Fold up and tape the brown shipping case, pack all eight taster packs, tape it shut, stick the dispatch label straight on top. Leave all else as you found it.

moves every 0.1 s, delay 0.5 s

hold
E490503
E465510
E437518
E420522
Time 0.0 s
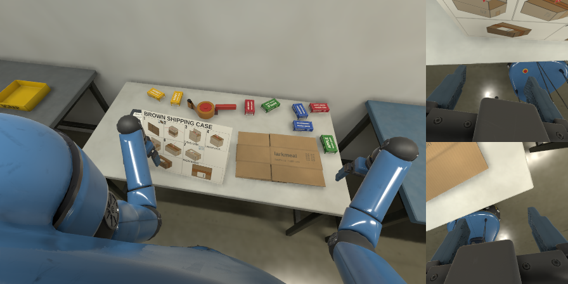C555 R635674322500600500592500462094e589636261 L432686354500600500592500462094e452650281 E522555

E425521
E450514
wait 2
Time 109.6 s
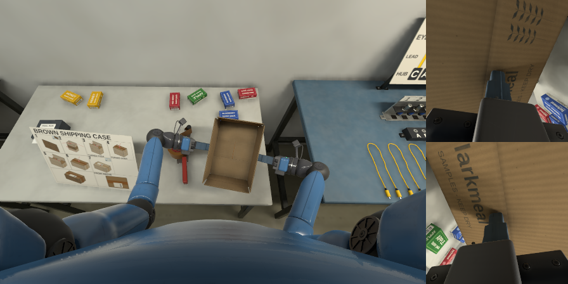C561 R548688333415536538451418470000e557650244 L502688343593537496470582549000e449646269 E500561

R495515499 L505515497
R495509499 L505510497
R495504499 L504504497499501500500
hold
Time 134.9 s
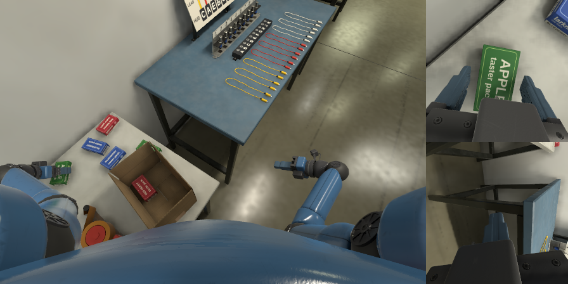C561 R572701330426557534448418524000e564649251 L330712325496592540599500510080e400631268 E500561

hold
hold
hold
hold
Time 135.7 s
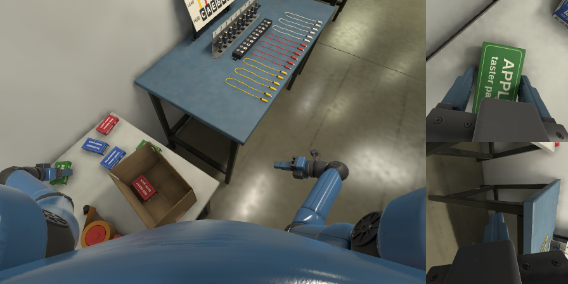C561 R572701330426557534448418524000e564649251 L329713325496591540599500510062e398630268 E500561

hold
L500498500
L500493500
L500485500
L500474500
L503465500
L516463501501497500500
L531464501502494499500
L539464501503494499500
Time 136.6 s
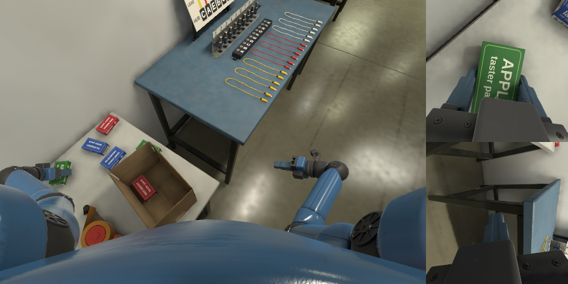C561 R572701330426557534448418524000e564649251 L329710325496592540599500510062e400631268 E500561

L539463501503494499500
L539463502503493499500
L539464502503493499500
L539464501503493499500
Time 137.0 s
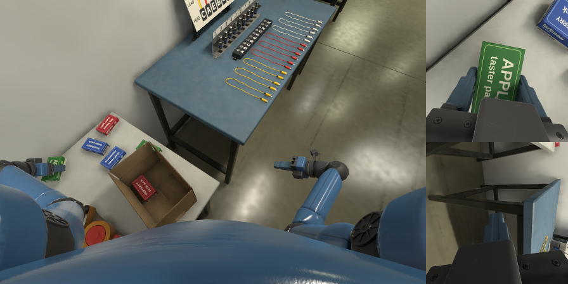C561 R572701330426557534448418524000e564649251 L334697325494591541599500514062e411639264 E500561

L539463501503493499500
L539463502503494499500
L539464502503494499500
L541466501503493499500
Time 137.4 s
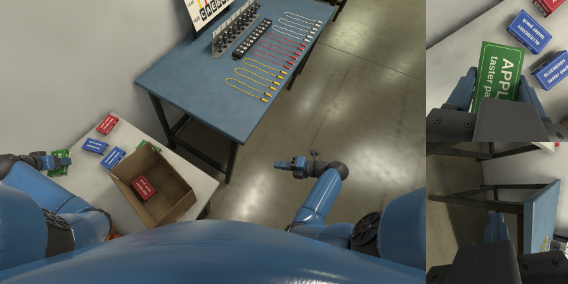C561 R572701330426557534448418524000e564649251 L353678325490589544597499525062e425645258 E500561

L543468501503493499500
L546474502503494499500
L549481502502494499500
L551488502502493499500
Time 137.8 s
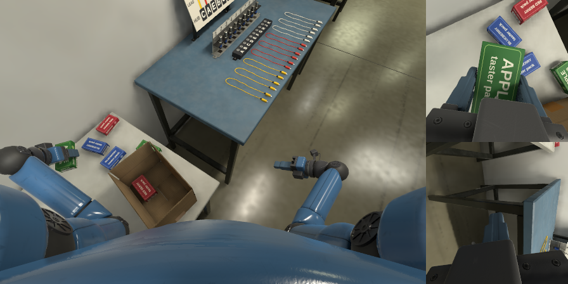C561 R572701330426557534448418524000e564649251 L369664326486588546594497534062e435648255 E500561

L553494502503493499500
L553498503503494498500
L552501504503494499500
L553504505503493499500
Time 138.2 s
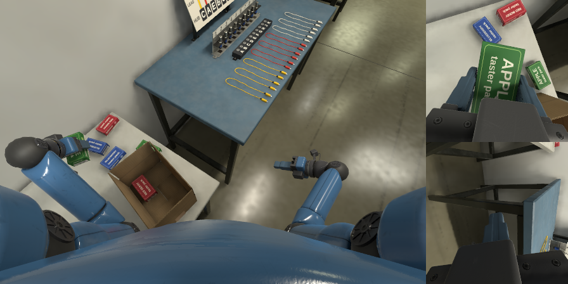C561 R572701330426557534448418524000e564649251 L388651326481586548590495544062e443649250 E500561

L553506506503493499500
L553506502503494499500
L551506497503494499500
L532503497
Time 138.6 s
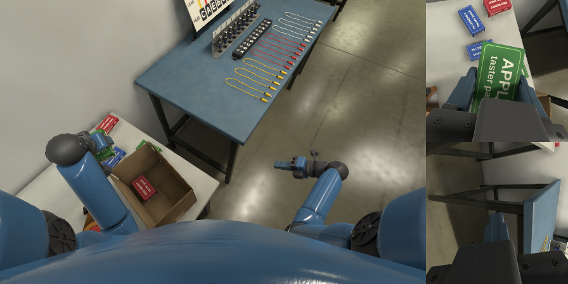C561 R572701330426557534448418524000e564649251 L411648327477584549584492553062e450650240 E500561

L511501499
L501501500500500499500
hold
R500499500 L500499500
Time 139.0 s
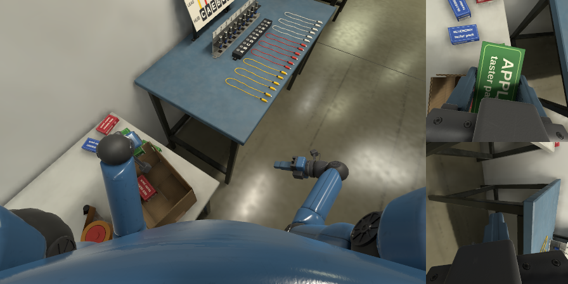C561 R572701330426557534448418524000e564649251 L438651327471582550577489563062e448649233 E500561

R500495500e500496500 L501495500e500496501
R500488499e500488500 L501488500e500488501
R500481499e500482500 L500481500e500482501
R500476500e500480500 L500475500e501480503
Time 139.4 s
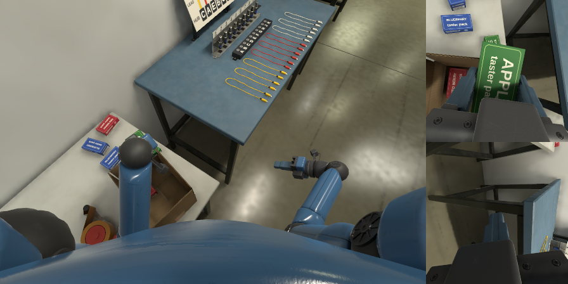C561 R572701330426557534448418524000e564649251 L440652327472582550576488563062e447649233 E500561

R500476500e500480500 L500475500e500480504
R500479500e500480500 L500478500e500480501
R500480500e500480500 L500480500e500480500
R500480500e500480500 L500480500e500480500
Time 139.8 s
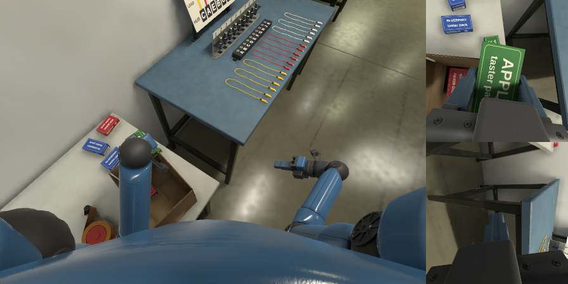C561 R572701329425557534448418524000e564648251 L440651327472582550576488563062e447648233 E500561

R500483499e500480501 L500483499e500480497
R500491499e501484501 L500490499e499484495
hold
hold
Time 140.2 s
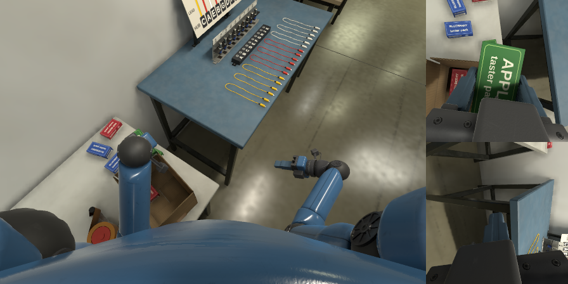C561 R572699330426557534448418524000e564648251 L441650327472582550576488563062e448648234 E500561

hold
hold
L500502499
R500499500 L500516494496499500500
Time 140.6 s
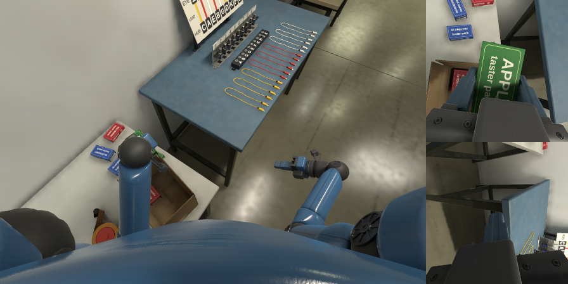C561 R572701330426557534448418524000e564649252 L440652327472582550576488563062e447649233 E500561

L499530490492498499500
L499536488491498498500
L499538487491498498500
L498537487491497499500
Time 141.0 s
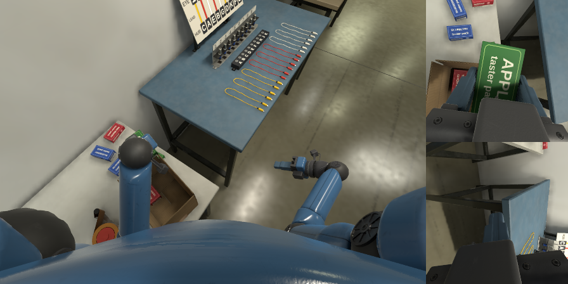C561 R572701329426557534448418524000e564649251 L440652327472582550576488563062e447649232 E500561

L499534488491497499500
L500520493
hold
L500499499
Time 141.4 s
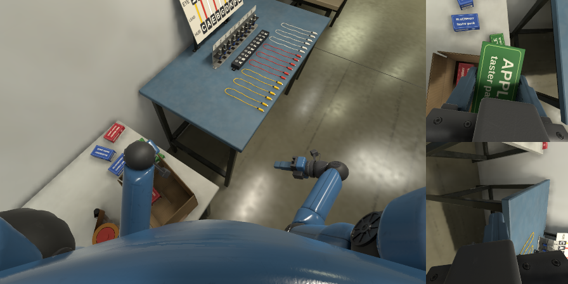C561 R572701330426557534448418524000e564649251 L440668322472588538574495567062e447648228 E500561

hold
hold
hold
L500498500
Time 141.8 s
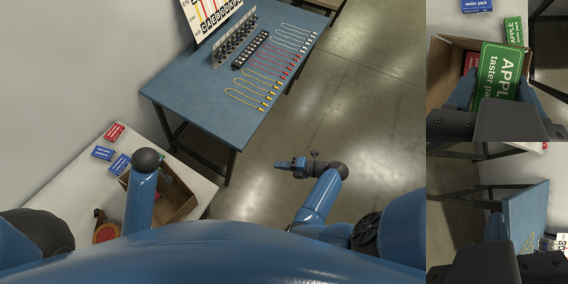C561 R572701330426557534448418524000e564649251 L440677319472591530572500569062e447648226 E500561

hold
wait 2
L502519500
L503540501500500501500
L503547501501500501500
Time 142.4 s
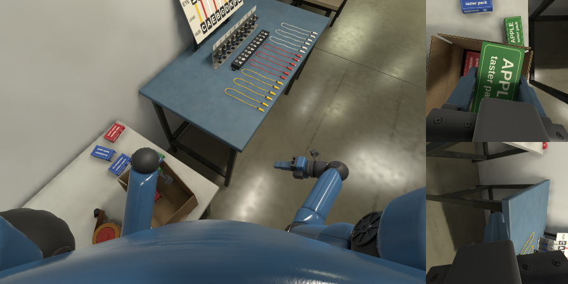C561 R572701330426557534448418524000e564649251 L440677319472591530572500569062e447648226 E500561

L503546501
L503546501
L503546502
L503546501
L502546500
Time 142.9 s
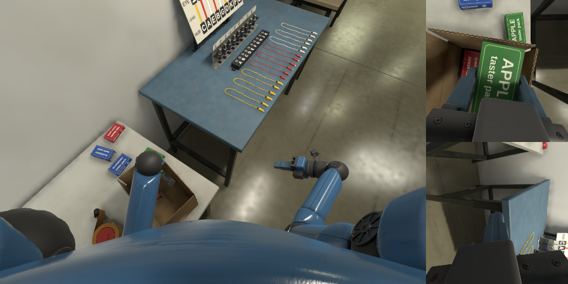C561 R572701330426557534448418524000e564649251 L441691319471591530572500569062e446647223 E500561

L501543500
L500538500
L500528500
L500517499500500500510
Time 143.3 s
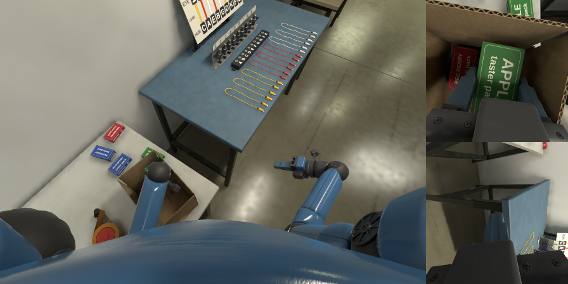C561 R572701330426557534448418524000e564649251 L442709320471591530572500569062e446648224 E500561

L500508499500500500507
hold
hold
hold
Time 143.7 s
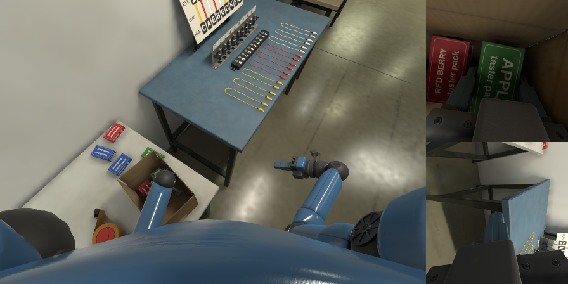C561 R572701330426557534448418524000e564649251 L442728320471591530572500569062e446648228 E500561

hold
hold
hold
L500497500
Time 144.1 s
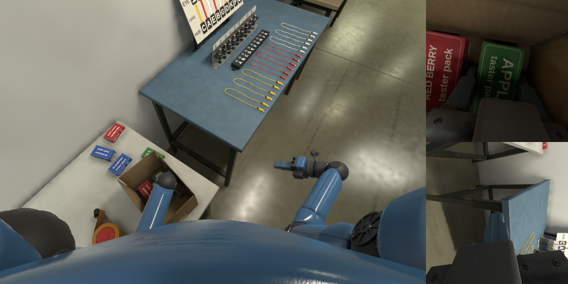C561 R572701330426557534448418524000e564649251 L442731320471591530572500569068e446648229 E500561

L500484500
L500470499
L500459499
L499452499
L498450499
L498450498
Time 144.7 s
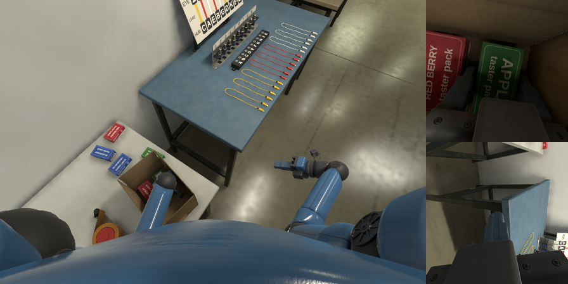C561 R572701330426557534448418524000e564649251 L442728320471591531572500569069e446648228 E500561

L498449498
L497449498
L497450498
L495452499499498500504
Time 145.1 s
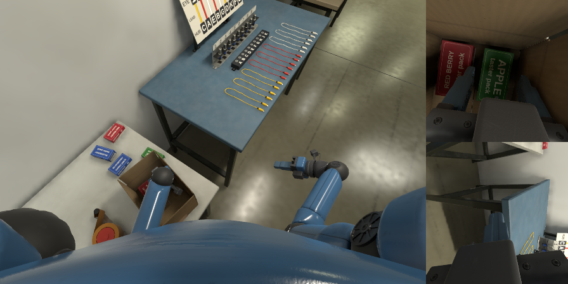C561 R572701330426557534448418524000e564649252 L442710320471591531573500569069e446647223 E500561

L483465505500488497500
L469479512501477494508
L462486515500472493500
L462489516500472493508
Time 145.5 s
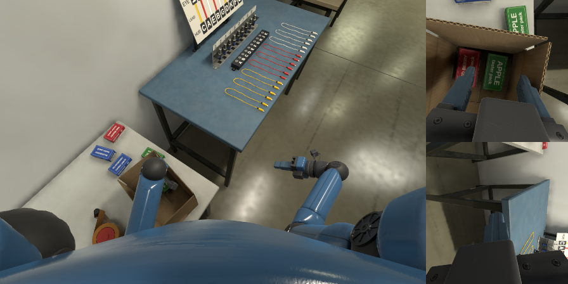C561 R572701330426557534448418524000e564649251 L441687319471591531573500569069e446647223 E500561

L461492516501472493500
L461495515501472493500
L461499514501472493500
L462503515501473493500
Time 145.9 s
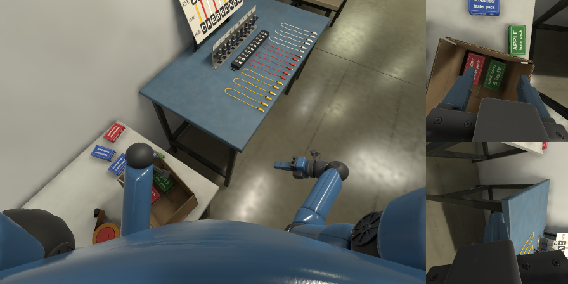C561 R572701330426557534448418524000e564649252 L431674322471592525554495584077e449649236 E500561

L465512514501473493500
L468520513501473493500
L472527512501472493500
L476531510501472493500
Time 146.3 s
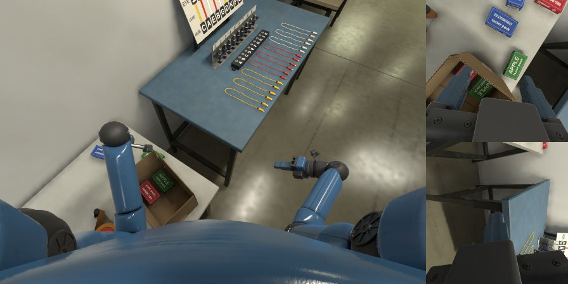C561 R572701330426557534448418524000e564649251 L414671329474596513513490599080e446649253 E500561

L480534509501473493500
L482536508501473493500
L483537508501473493500
L484538508502474493500
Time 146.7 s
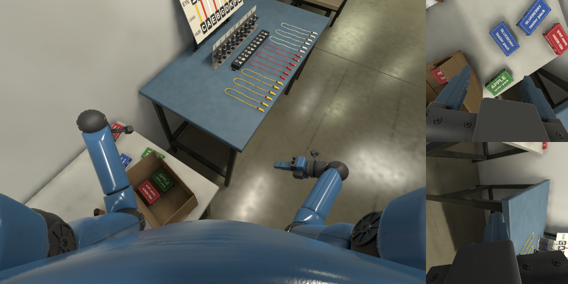C561 R572701330426557534448418524000e564649251 L398678335482598504470490595080e439647265 E500561

L489542506502480495500
L494543503501487497500
L498527501501493499500
L501509500501498500500
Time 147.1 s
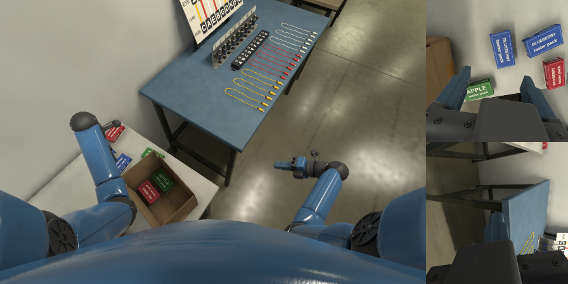C561 R572701330426557534448418524000e564649251 L388696340494600499428496569080e432644272 E500561

hold
hold
L494516492
L489533485500500500500
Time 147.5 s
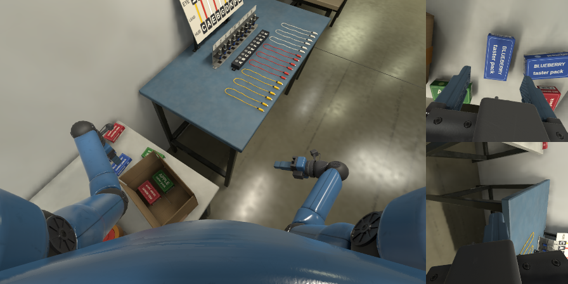C561 R572701330426557534448418524000e564649251 L385711341500600499414501552080e428641275 E500561

L492540487
L496539494
L498531498
L500520500500500500466
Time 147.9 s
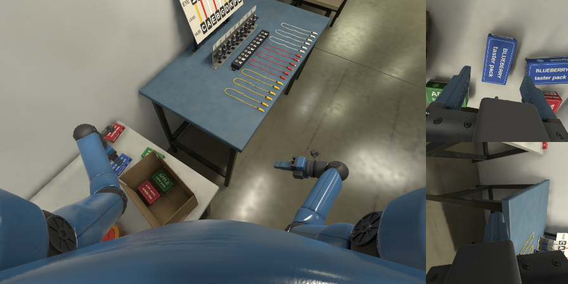C561 R572701330426557534448418524000e564649251 L384715340500600500414500551080e428642275 E500561

L501509500
L501502500
hold
hold
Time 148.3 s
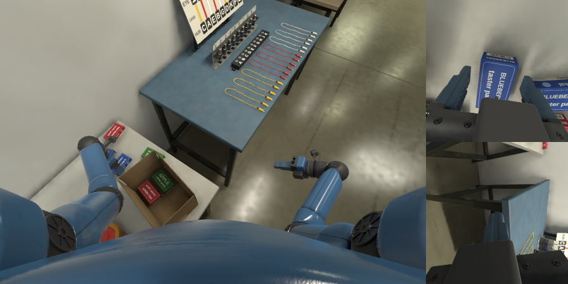C561 R572701330426557534448418524000e564649251 L382730336500600500414501551080e424639278 E500561

hold
hold
hold
hold
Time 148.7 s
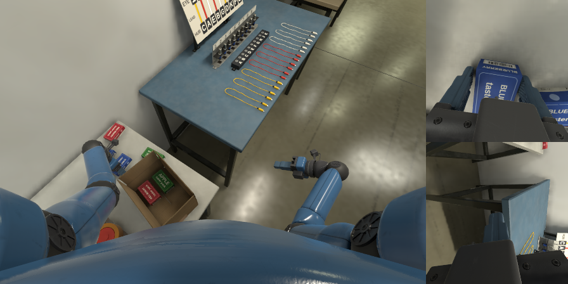C561 R572701330426557534448418524000e564649251 L382734336500600500414500551062e423638279 E500561

hold
L500498500
L500493500
L500485500
L500474500
L501465499500501500500
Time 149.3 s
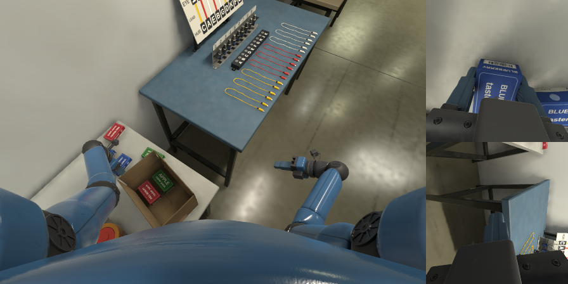C561 R572701330426557534448418524000e564649251 L382734336500600500414500551061e423638279 E500561

L507457495500510500500
L513453490500519501500
L516452488500523501500
L517451488500524500500
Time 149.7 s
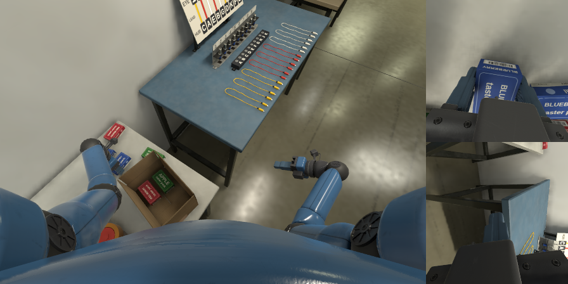C561 R572701330426557534448418524000e564649251 L382727336500600500414500551061e426640276 E500561

L516451489500525500500
L516452489500524501500
L516452490502524502500
L516452490505524504500
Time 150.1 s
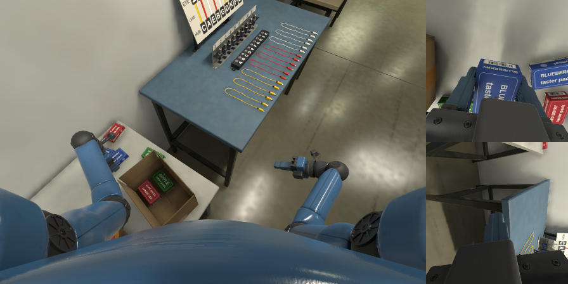C561 R572701330426557534448418524000e564649251 L387704332499600501432498573061e433645267 E500561

L518454489510524508500
L522457487513524511500
L529464482512524512500
L535474477509523510500
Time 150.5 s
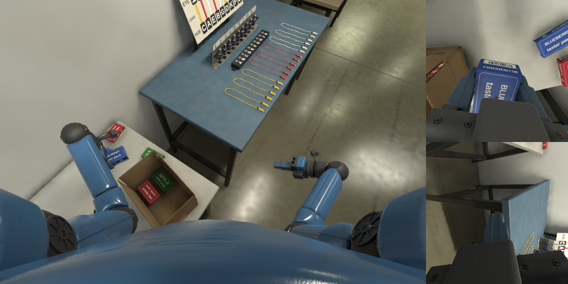C561 R572701330426557534448418524000e564649251 L394685328497600504459495591061e438647261 E500561

L540487474505523507500
L543498472501523505500
L543506472497524503500
L543512472494524501500
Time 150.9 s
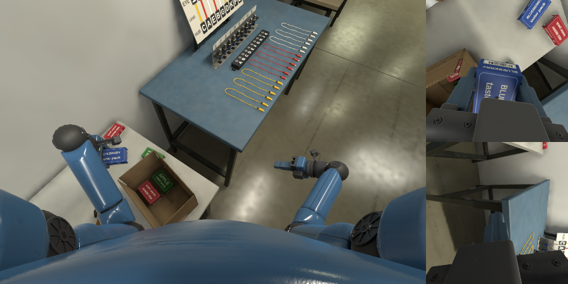C561 R572701330426557534448418524000e564649251 L404667322486596523497476597061e447650248 E500561

L542517470490523500500
L542521468487524499500
L541524468484524498500
L536524471484522498500
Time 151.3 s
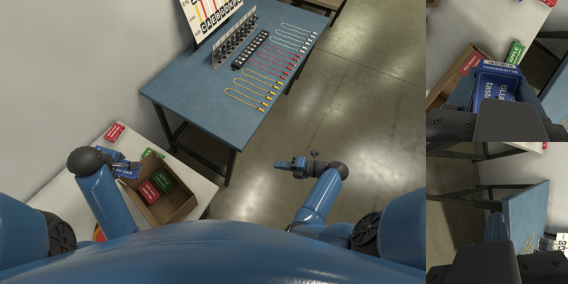C561 R572701330426557534448418524000e564649251 L422664310488594531533475591061e456648227 E500561

L521516482489514498500
hold
L501501500
hold
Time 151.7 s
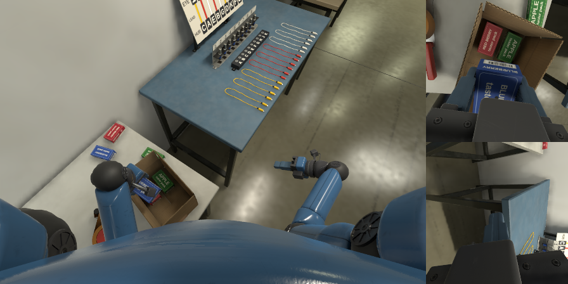C561 R572701330426557534448418524000e564649252 L441673296497599515564490577061e453644213 E500561

L500503500
L499520499497500500500
L498538498494500500500
L497546498495500500500
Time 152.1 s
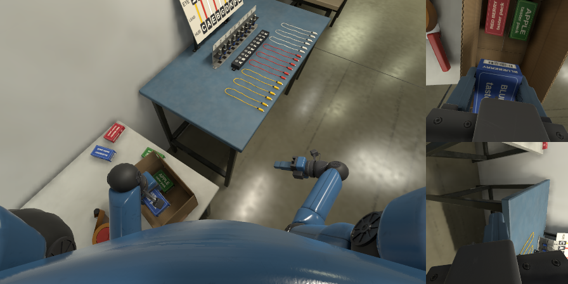C561 R572701330426557534448418524000e564649251 L446677291500600506572496569061e451644212 E500561

L497547498
L498546497
L498545497
L498546497
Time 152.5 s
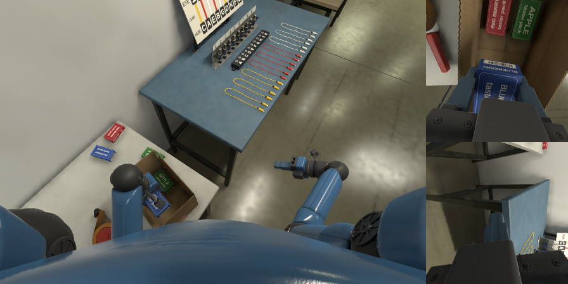C561 R572701330426557534448418524000e564649252 L446686291499600501572500569061e451644212 E500561

L499546498
L500542500
L500537500
L500527500
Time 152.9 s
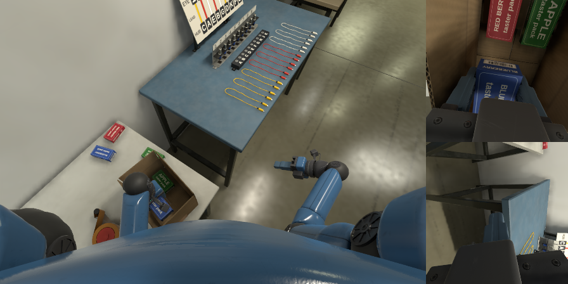C561 R572701330426557534448418524000e564649251 L445708290499600499572501569061e452643211 E500561

L500518500501500500510
L500508500501500500508
L500501499
hold
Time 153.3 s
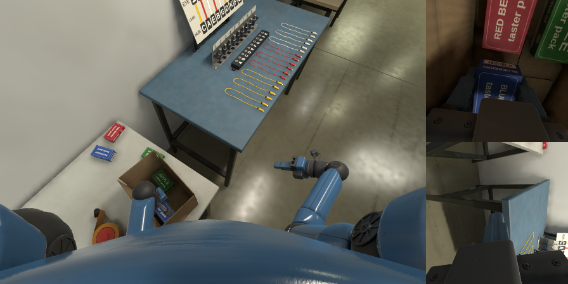C561 R572701330426557534448418524000e564649251 L444729289499600499572501569061e452645214 E500561

hold
hold
hold
hold
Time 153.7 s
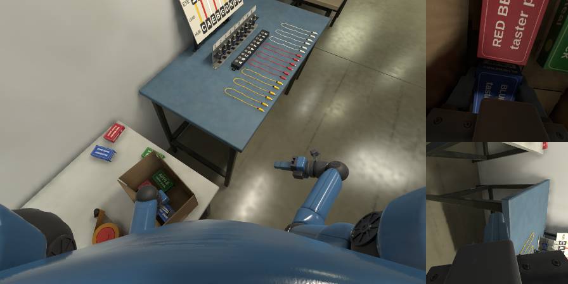C561 R572701330426557534448418524000e564649251 L444732289499600500572500569061e452645215 E500561

L500497500
L500484500
L500470500
L500459500
L501452501
L502450501
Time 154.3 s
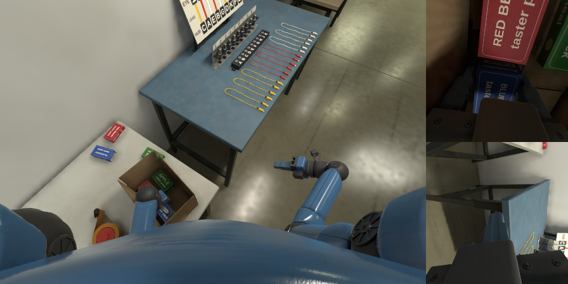C561 R572701330426557534448418524000e564649251 L444731289499600500572500569069e452645215 E500561

L502450501
L502449502
L502449503
L502449504503500500500
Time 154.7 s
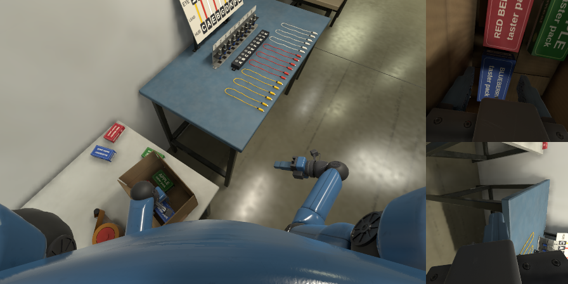C561 R572701330426557534448418524000e564649252 L445711290499600501572500569069e452643211 E500561

L501453508506500500500
L496470524506498500500
L490489542505495500500
L487497551504494500500
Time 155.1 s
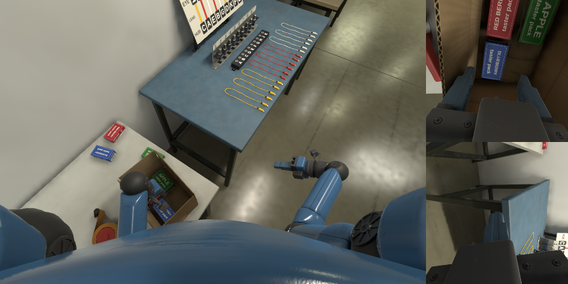C561 R572701330426557534448418524000e564649251 L445691290499600501572500569069e451644211 E500561

L486498553503494500500
L486498551503495500500
L486498549502495500500
L486498548500494500500
